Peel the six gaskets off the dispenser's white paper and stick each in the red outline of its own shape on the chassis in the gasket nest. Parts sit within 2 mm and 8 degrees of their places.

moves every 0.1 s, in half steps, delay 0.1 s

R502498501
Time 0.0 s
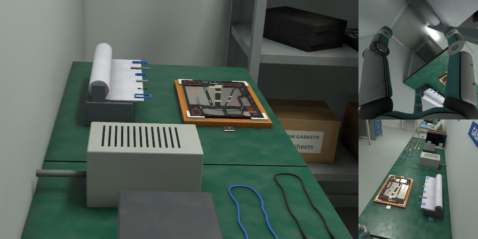C522 R524556709500600500493500400158t500410647i585472647m553573647r447573647l415472647e597429677

B502504500
B508514500
B516528500
B523540500
B527547500
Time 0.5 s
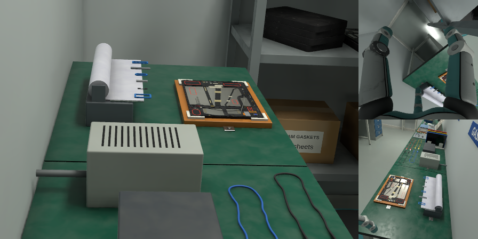C522 R519556702500600500493500400158t500410647i585472647m553573647r447573647l415472647e593429672

B528550500
B527547500
B523541500
B517530501
B510517500
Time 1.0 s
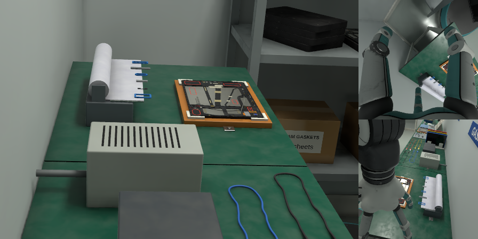C522 R503556677500600500493500400158t500410647i585472647m553573647r447573647l415472647e577429648

hold
hold
hold
hold
hold
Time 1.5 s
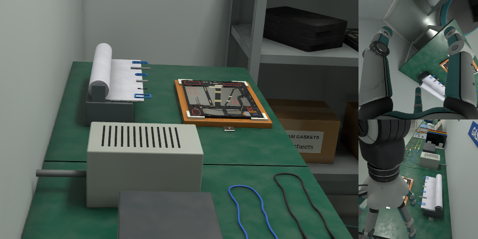C522 R502556676500600500493500400158t500410647i585472647m553573647r447573647l415472647e575429644

hold
hold
hold
hold
Ri504499498l496499498
Ri512496494l488496494
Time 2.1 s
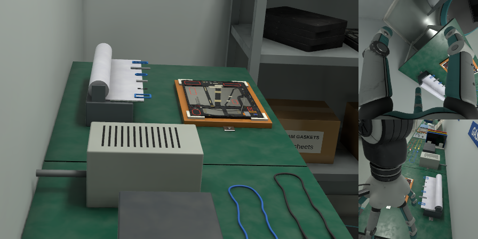C522 R501556675500600500493500400158t500410647i586472647m553573647r447573647l414472647e574429644

Ri513496493l487496493
Ri517494490l483494490
Ri513496491l487496491
Ri512496491l488496491
Ri509497492l491497492
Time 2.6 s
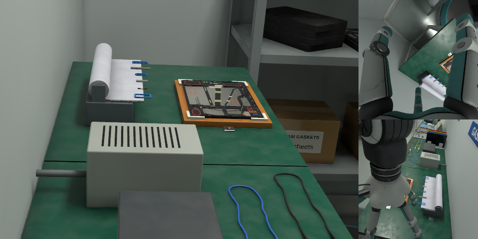C522 R501556675500600500493500400158t500410647i605466636m553573647r447573647l395466636e574429644

hold
R503500499t500501500m499499500r501499500
R503502486500504500500t500505500m497496500r503496500
R501504471500510500500t500508500m495494500r505494500
R500510443500518500500t500510500m494492500r506492500
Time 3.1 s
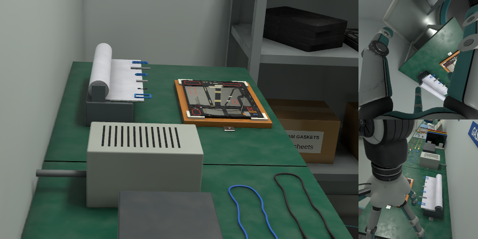C522 R501557674500600500491500400157t500413647i612463629m551570647r449570647l388463629e574429644

R500518418500526500500t500510500m494492500r506492500
R498522398500532500500t500508500m494491500r506491500
R499524390500536500500t500506500m494491500r506491500
R500526388500538500500t500505500m494491500r506491500
R500526388499538502500t500506500m494491500r506491500
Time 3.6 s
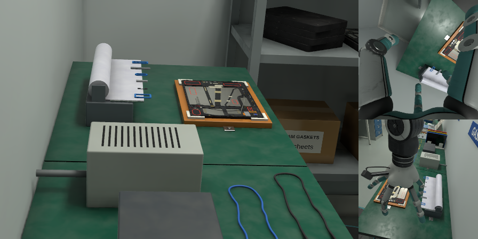C522 R500562649501600501464501407127t500427647i612463629m541557647r459557647l388463629e572428634

R498524387497538501500t500507500m494491500r506491500
R498524387498538499500t500508500m493491500r507491500
R500526388498538499500t500508500m493491500r507491500
R500526388499536502500t500508500m493491500r507491500
R500524388499536502500t500508500m493491500r507491500
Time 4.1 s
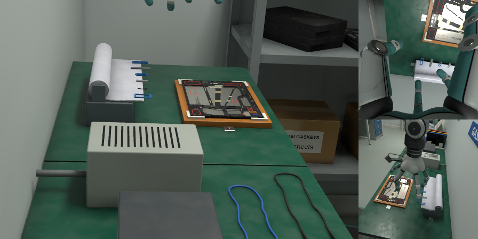C522 R500570618501600500434501425098t500438647i612463629m532544647r468544647l388463629e568430620

R500524388498538499500t500508499m493490496r507490496
R500524388498538499500t500509500m493490492r507490492
R497526389497538501500t500510500m493491489r507491489
R497524389497538501500t500511499m497496494r503496494
R500524388499538502500t500511495m497496494r503496494
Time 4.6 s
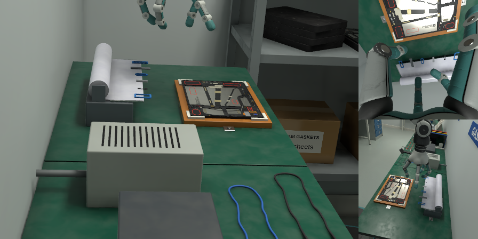C522 R499577588500600500412500453065t500451647i612463629m521529638r479529638l388463629e564436604

R500524388500538500500t500511491m498497496r502497496
R498526392498536499500t500511488m498497496r502497496
R495532403497532501500t500509494i500500501m498498498r502498498l500500501
R491542419497528501500t500509498i498501502m495493495r505493495l502501502
R486550441499520502500t500498502i500500501m500500499r500500499l500500501
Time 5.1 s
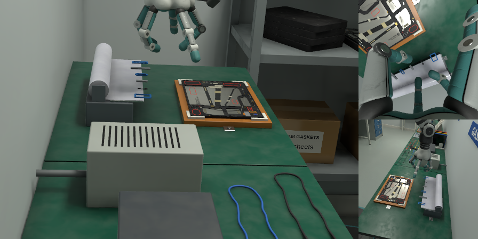C522 R497585559500600501401500484048t500468635i613463629m518526633r482526633l387463629e562447588

R483554463499512502500t500499497m501501500r499501500
R484552480497506501500t500497498
R485548493t500500497
R487536500
R491526501t500501499
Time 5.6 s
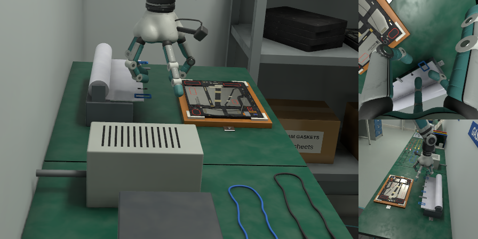C522 R493600551500600500400500492047t500468634i612463629m518525632r482525632l388463629e558463582

R496514501
R499508502500502500500
hold
hold
hold
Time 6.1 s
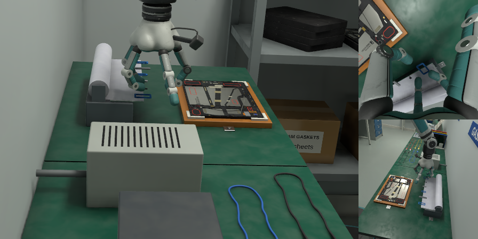C522 R491603551500600500400500493047t500468633i612463629m518525632r482525632l388463629e556467582

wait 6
R503496503
hold
R503496503
hold
hold
R502508501
R503520499500498500500
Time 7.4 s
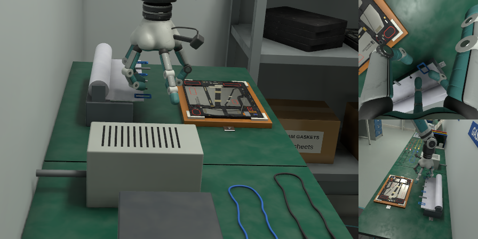C522 R492603551500600500400500493047t500468633i612463629m518525632r482525632l388463629e556467582

R503524499
R500518500
R501510503
R501506503
hold
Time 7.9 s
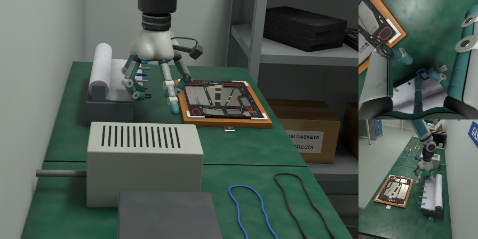C522 R492608551501600500400501492047t500468633i612463629m518525632r482525632l388463629e556471581

hold
Rm500501501r500501501
hold
Rm501501502
Rr499501502
Rm501502502
Rr499502502
hold
R504498501
R503496503
R501496503m501502502
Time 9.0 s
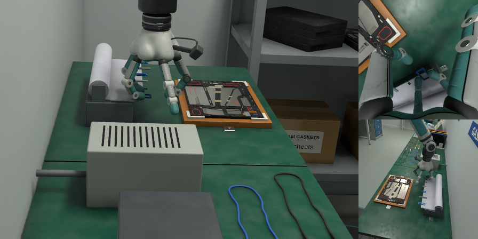C522 R492608551500600500400500492047t500468633i612463629m518525633r482525633l388463629e556471581

Rr499502501
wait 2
Rt500502500m499498500r502497500
Rt500504499m498497499r503496499
hold
Rm499499499r502497499
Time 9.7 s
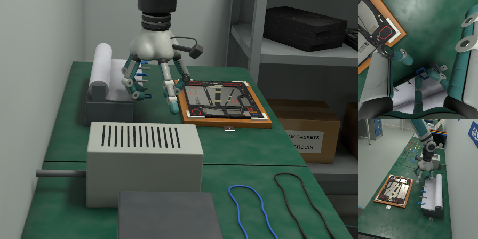C522 R491608551500600500400500492044t500471633i612463629m518525633r483524633l388463629e556471581

Rt500501500r500499499
hold
Rt500501500m499499499r501499499
Rt500503499i497501502m498497498r502498499l503501502
Rt500504498i494502505m497497498l506502505
Ri494502505r502498499l506502505
Ri494502505l506502505
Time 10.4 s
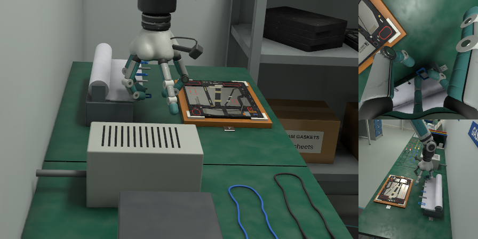C522 R491608551500600500400500492039t500475631i610464632m518523632r483522632l390464632e556471581

Ri494502505l506502505
Ri494502504l506502504
Ri494502504l506502504
Ri494502504l506502504
Ri494502504l506502504
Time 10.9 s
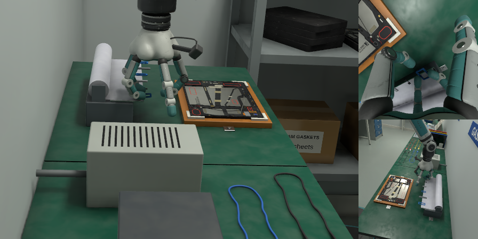C522 R491608551500600500400500492038t500476630i601467639m518523632r483522632l399467639e556471581

Ri494502504l506502504
Ri501500499m498498499l499500499
Ri502499499l498499499
Rl498499499
Ri502499498l498499498
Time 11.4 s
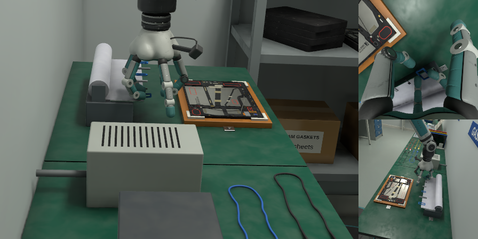C522 R491608551500600500400500492038t500476630i597469641m518523632r483522632l403469641e556471581

Ri501500499
hold
Ri503499498m497499499l496499498
hold
hold
hold
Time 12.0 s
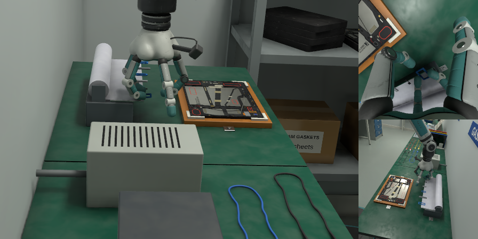C522 R491608551500600500400500492037t500477630i600467639m518522632r483522632l398467638e556471581

R504490501i511497491l492498493
R507482504
R521480513l492497493
R540484526l495498495
R559486551i502499498
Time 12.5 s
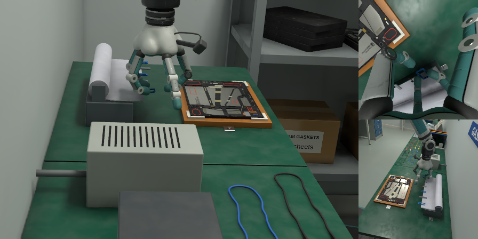C522 R494605552500600500400500492037t500477630i610464631m518522632r483521632l391465632e556468582

R569490576
R563496601
R553500619
R545504629
R545506629
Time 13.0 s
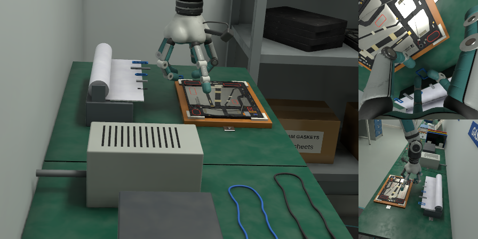C522 R510604577500600500400500492037t500477630i612464629m518522632r483521632l389464630e558453591

R545508625
R541512617
R530526592
R521536562
R513534536
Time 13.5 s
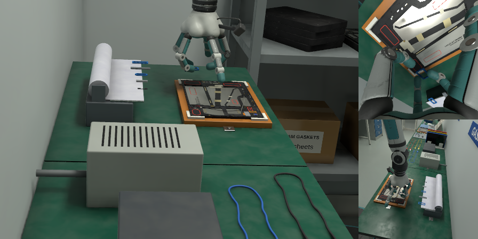C522 R519609606500600499400500492037t500477630i612464629m518522632r483521632l389464630e555450609

R506524519
R506514508
R504508506
hold
hold
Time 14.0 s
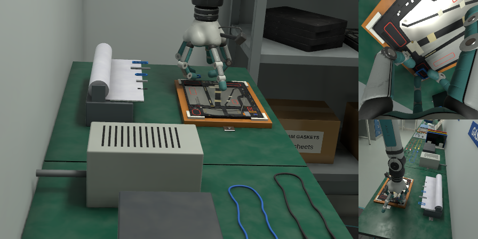C522 R521614610500600500400500492037t500477630i612464629m518522632r483521632l389464630e553455612

hold
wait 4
R500506500
R498512499
R498514499
R500512500
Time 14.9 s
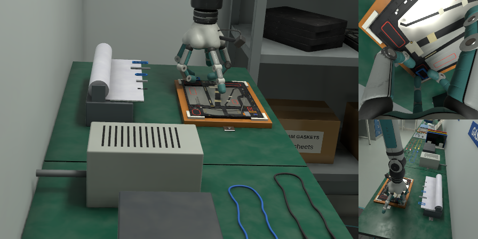C522 R520616610500600500400500492037t500477630i612464629m518522632r483521632l389464630e552456612

R502508501
R501504503
hold
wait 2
Rm499500500r501500500
Rm500500501r501500500
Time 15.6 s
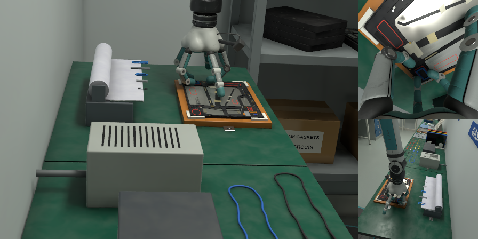C522 R520618610500600500400500492037t500476630i612464629m518522632r483521632l389464630e551458612

Rt500499500m500501500r500501500
R502500501m501501500r499501500
Rt500498500m501502500r499502500
Rt500498500r498502500
Rt500496500m503504502r497504501
Rt500497500m503504503
Rm503504503
Rm503504503r499502501
Rm503504503r499501501
Rm504505503
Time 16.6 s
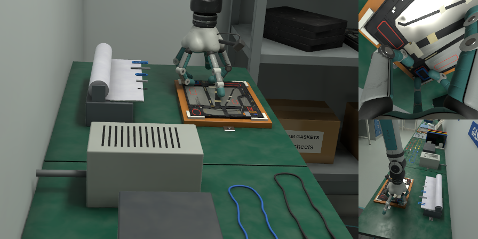C522 R520618610500600500400500492045t500472630i612464629m520524633r480525632l389464630e551458612

Rm504505504r499501501
hold
R502496501r500500501
R502488501r500500501
R500472500m503504503r501499499
R497452497t500498501m499500500
R478438478500502500500i501500500m497497497r501500499l499500500
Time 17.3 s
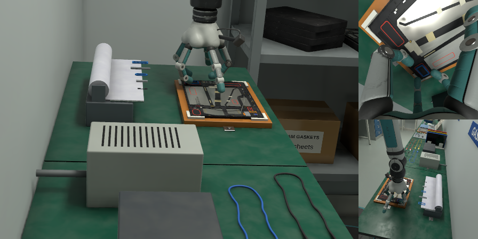C522 R520614609500600500400500492049t500472630i612464629m523529636r480525633l389464630e552456612

R453436452t500497502m496497497r501501500
R427450433500502500500m497498497l499500500
R411472426
R410490436500502500500
R415498459t500499500
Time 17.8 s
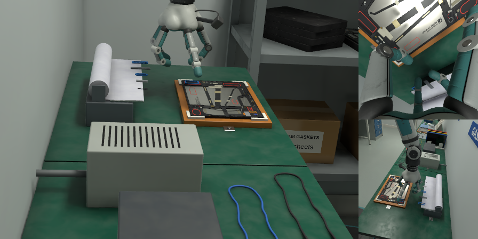C522 R502602594500600500400500494048t500469632i613464629m519526633r481525632l387464629e555451605

R434500478
R457500490
R476498496
R487498500
R494498500
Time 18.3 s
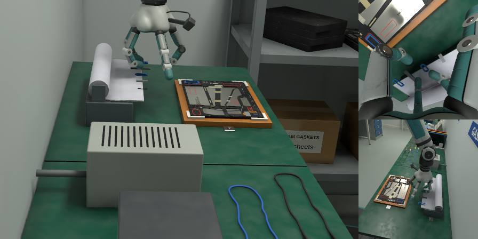C522 R489603589500600500400500494048t500468632i613464629m519526633r481526632l387464629e552460602

hold
hold
R501498503
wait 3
R501508498t500503500m498497500r502498500
R501518496500498500500t500504500m497496500r503496500
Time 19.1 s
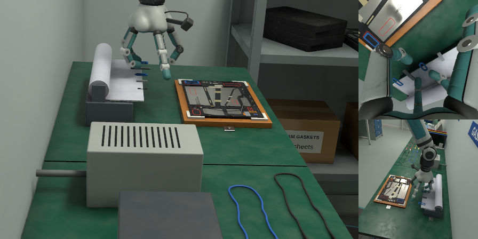C522 R488603589500600500400500494048t500468632i613464629m519526633r481525632l387464629e552461602

R501522498t500504500m497496500
R500516500m497497500r503497500
R502510501
R502506501t500501500m499500500r500501500
R502502501t500504499i499500501m499498499r501498499l501500501
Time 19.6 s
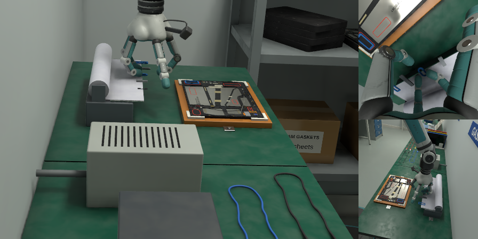C522 R487608588500600500400500493038t500472632i613464629m515521633r485521632l387464629e550465601

Rt500501500i500499500m500499500r500499500l500499500
Rt500502499i499500501m499498499r501498499l501500501
Rt500500501i500500499m500500501r500500501l499500500
hold
Ri501500499
Rm500501500
